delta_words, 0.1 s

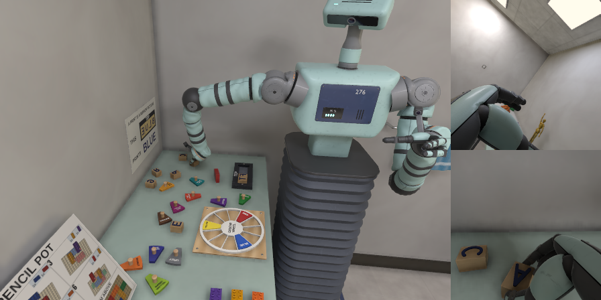R -141 683 1287, -53 77 35, 56 1 83, 24, tips 13 13 104, 12 63 105, 5 37 61. L 386 230 531, -98 -4 -22, -22 24 94, 81, tips 13 10 103, 18 -89 104, 3 -89 105. Base. Camera 710, 1 43 90, 100 -3 0

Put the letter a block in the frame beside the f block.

R right 1 up 10 close 16t501517497i502484497m500500497 L right 0 B500500500
